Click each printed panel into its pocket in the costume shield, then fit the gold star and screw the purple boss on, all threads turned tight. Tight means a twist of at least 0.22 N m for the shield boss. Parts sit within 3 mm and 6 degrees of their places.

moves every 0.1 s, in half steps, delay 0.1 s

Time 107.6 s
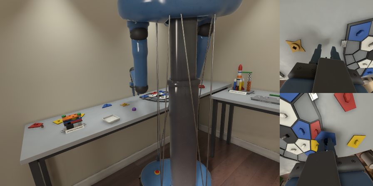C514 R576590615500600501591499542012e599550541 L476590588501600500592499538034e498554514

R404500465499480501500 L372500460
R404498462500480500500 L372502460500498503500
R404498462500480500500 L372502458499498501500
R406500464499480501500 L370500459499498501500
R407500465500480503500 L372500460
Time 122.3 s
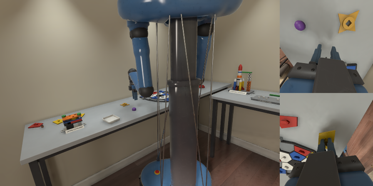C514 R607590617500600500584500446012e608551539 L475590559501600500466500594034e508553490

R486500500500534500500 L370500473
R486498500500532500500 L372502472500504503500
R483498500500532500500 L370500470
R483500500500532500500 L370500470497504503500
R486500500500532500500 L372500469497504503500
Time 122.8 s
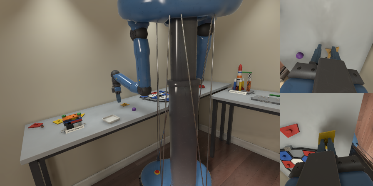C514 R603590617500600500562500422012e607551539 L441590551501600500469500595034e501554504

R486498500501534501500 L373500467500504503500
R486498500501534501500 L373498467
R486500500500532500500 L373498467499504501500
R486500500500532500500 L375500466499504501500
R486500500500534500500 L373500465499504501500
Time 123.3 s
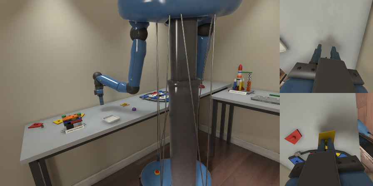C514 R599590617500600500534500406012e606551539 L407590541501600500472500596034e478551513

R486500500500534500500 L373498465
R486498500500532500500 L375498466500504503500
R486498500500532500500 L375498466
R486500500500530500500 L382498468500504503500
R489500500500526500500 L400496475
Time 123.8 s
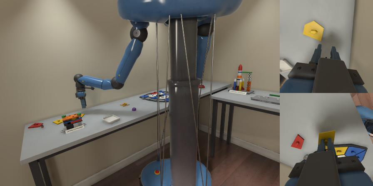C514 R595590617500600500504500400012e605551539 L373591531501600500476500597034e451538515

R492498500500520500500 L425496481
R497500500499514501500 L451498487500502500500
R500500500 L472498494
R500500500501502501500 L487496498
hold
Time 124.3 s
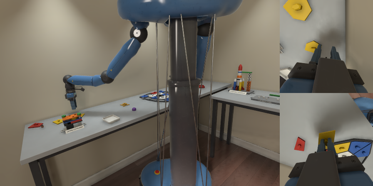C514 R593590617500600500492500400012e605551540 L361590528501600500477500597034e439529515

R500500500500500500500
R500498500
B500501500
B498504500
B494509500
B490515500
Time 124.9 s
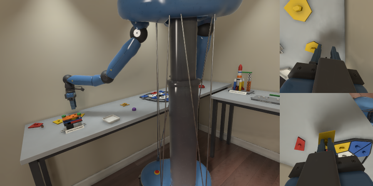C514 R592590616499600500492500400012e603551538 L360590528500600500477500597034e438530513

B487521501
B484526501
B481530501
B480532501
L500500500 B479534502
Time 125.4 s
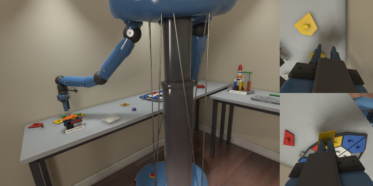C514 R577590605500600500493500400012e589551528 L345590515500600500476500597034e424530502

B477536502
B476538501
B477538501
B478537501
B478535502
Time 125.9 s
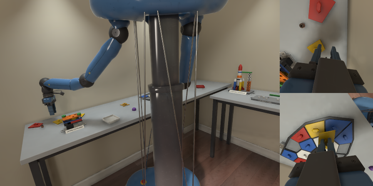C514 R559590591500600500493500400012e570551513 L328590501500600500476500597034e405529487

B479533501
B481529501
B484525501
B487521501
B490517500
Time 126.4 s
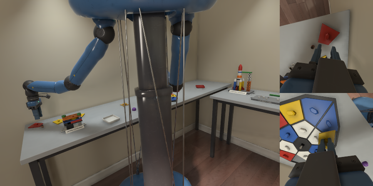C514 R543590579500600500494500400012e555551502 L312590488501600500475500597034e390529475

B493511500
B497506501
hold
hold
hold
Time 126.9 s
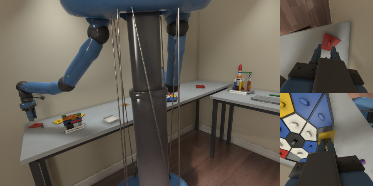C514 R539590576500600500494500400012e552551500 L308590485501600500475500597034e387529472

hold
hold
R499502499 L497504500
R500520506 L497520511
R500536511 L497534520
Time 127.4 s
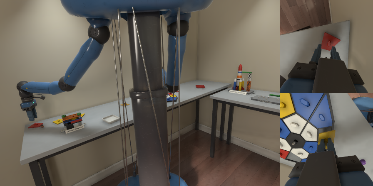C514 R539591577500600500494500400012e552551500 L308591485500600500475500597034e387529473

R500534508 L498532516
R500522503 L499520504
R501510499 L499508499
hold
hold
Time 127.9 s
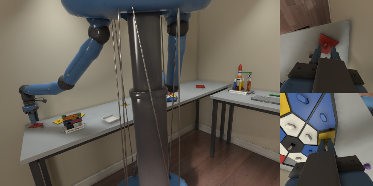C514 R539598578500600500494500400012e552551500 L308597488500600500475500597034e386528474

hold
hold
hold
hold
L503500500
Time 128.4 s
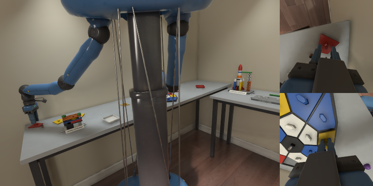C514 R539598578500600500494500400012e552551500 L308597488500600500475500597034e386528474

hold
hold
hold
R501504501 L499500499
R501510501 L499502499
R501512501 L499504499
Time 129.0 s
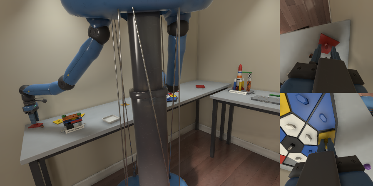C514 R540598578500600500494500400012e552551500 L308597487500600500475500597034e386528474

R501514501
R500518500 L500502500
R500522500 L500504500500500503500
R501528499
R501534499 L501502504500500500500
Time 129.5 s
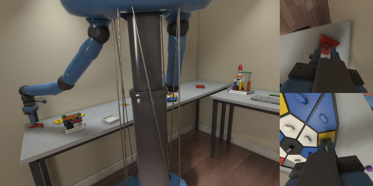C514 R540600578500600500494500400012e552551500 L308599487500600500475500597034e386528474

R500534500499500499500 L500502506
R500530500 L501504504
R500518500 L501508504
R501504499 L501514507
R500498500 L500512506
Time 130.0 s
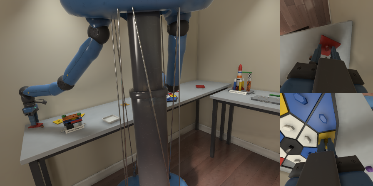C514 R540600578500600500494500400012e552551500 L308600487500600500475500597034e385528474

R500496500 L500506500
L500502497
hold
hold
hold
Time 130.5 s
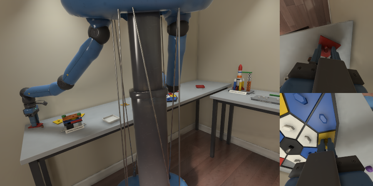C514 R540600578500600500494500400012e552551500 L308602487500600500475500597034e385527474

R500500500
hold
hold
hold
R500500500500500500522 L500500500500500500466
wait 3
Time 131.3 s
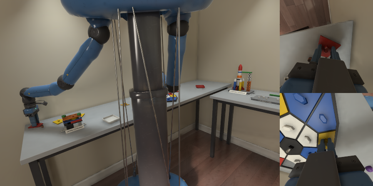C514 R540600578500600500494500400012e552551500 L308602487500600500475500597018e385527474

hold
hold
hold
hold
R501492499 L501492501
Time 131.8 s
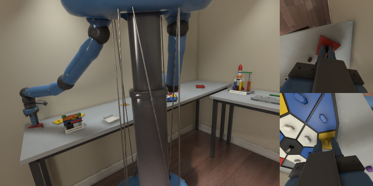C514 R540600578500600500494500400034e552551500 L308602487500600500475500597012e385527474

R501472499 L503474500
R501456501 L510460504500504500500
R499454507500504500500 L528454517500514500500
R496464510500508500500 L552460533499524499500
R493482513500510500500 L574472548499536499500
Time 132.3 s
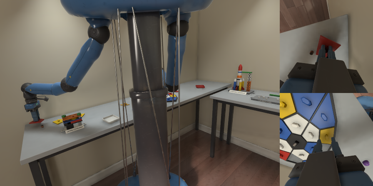C514 R539591579500600500491500400034e552550502 L314592491499600500485500599012e392534475

R491496514500512500500 L590486558500544500500
R490500515500514500500 L601496566500550500500
R488500517500514500500 L608500571500552497500
R488500520500514500500 L611500571500554497500
R490500518500516500500 L610502569500554500500
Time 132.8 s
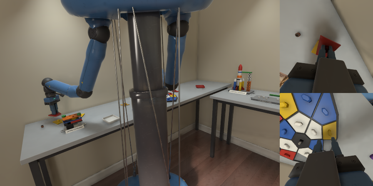C514 R536590584500600500478500402034e550548507 L341590509499600500531500595012e414546478

R488500517500516500500 L608502571500554500500
R488500517500514500500 L608502571500554497500
R490500518500514500500 L608500571500554497500
R490498518500514500500 L609500572501554499500
R488498517500514500500 L609502572501554499500
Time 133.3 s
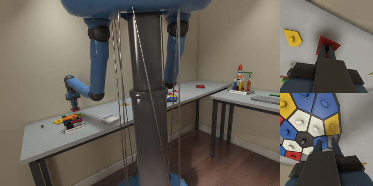C514 R533590589501600500464500407034e549546512 L371590529499600500574500567012e430551479

R488500517500516500500 L610502569500554500500
R488500520501516501500 L610502569499554499500
R490500518501514501500 L609500572500554497500
R488498517500514500500 L609502572501554499500
R488498517500514500500 L611502571501554499500
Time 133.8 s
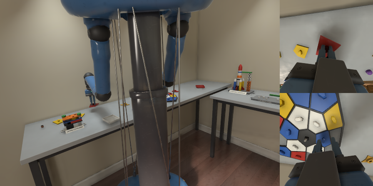C514 R530590594500600500451500413034e547544517 L400590548499600500597501522012e439552481

R488500517500514500500 L611502571501554499500
R490500518500514500500 L608500571500552500500
R490500518500514500500 L609500572500552500500
R490498518501516501500 L609500572500554497500
R488498517501516501500 L609500572500554497500
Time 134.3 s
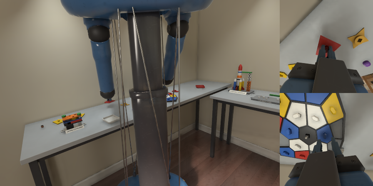C514 R527590599500600500439500421034e545541522 L430591567499600500596500472012e444550491

R488500517500514500500 L602500568501550499500
R490500515500510500500 L588500556501544499500
R493500510500508500500 L567500543501534499500
R496498504500506500500 L544498527500520500500
R497498503 L524498516500510500500
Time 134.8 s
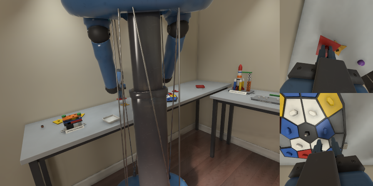C514 R525590603500600500432500427034e544539525 L451591581500600499580500440012e450545502

hold
L501500501501502499500
hold
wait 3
L500500497
hold
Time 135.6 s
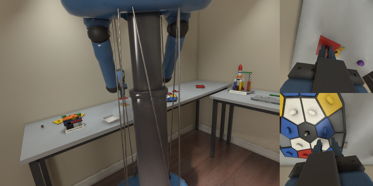C514 R525590603500600500431500427034e544538525 L452591582500600500579500439012e450545503

L499498499
hold
hold
hold
B502496500
B507489500
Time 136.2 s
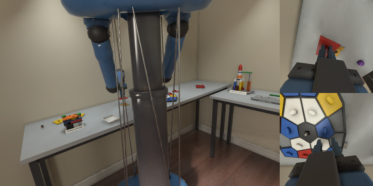C514 R525590603500600500431500427034e544538526 L452590582500600500579500439012e451545503

B512479500
L506502503499500501500 B518470500
L507502504 B522462500
B526456500
B528452501
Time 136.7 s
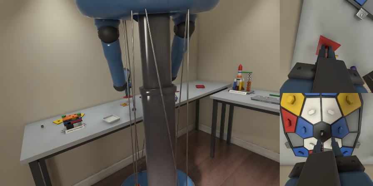C514 R544590617500600500431500427034e560538538 L471591596500600500579500439012e467545515

B530449501
B531447500
B531447500
B530449500
B529452500
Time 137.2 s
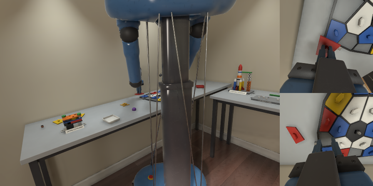C514 R571590638500600500432500427034e587538558 L498591616500600500579500439012e493545536

B526456500
B522462501
B517470501
B513479500
B507488500
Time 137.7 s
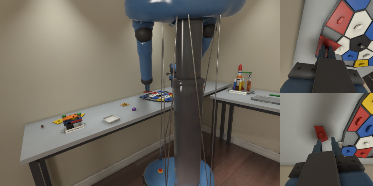C514 R586591650500600500432499427034e605538572 L514591628500600500579500439012e511545549

hold
hold
hold
hold
hold
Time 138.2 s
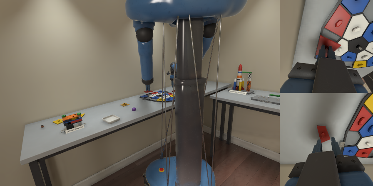C514 R586590650500600500432500427034e605538573 L513591628500600500579500439012e512545550

hold
hold
hold
L499498499
hold
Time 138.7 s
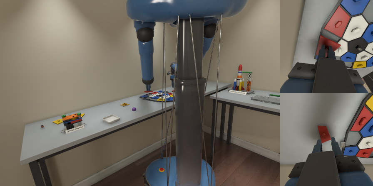C514 R586590650500600500432500427034e606538573 L514591628500600500579500439012e512545550

R504504501 L504506501
R516522504 L515522507
R521534507500502500500 L521534510
R514530503 L513530507
R504518501 L503518503
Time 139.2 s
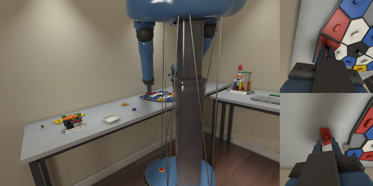C514 R589596651500600499431500428034e607538573 L517597630500600500579500439012e513545551

hold
hold
hold
hold
L500500500
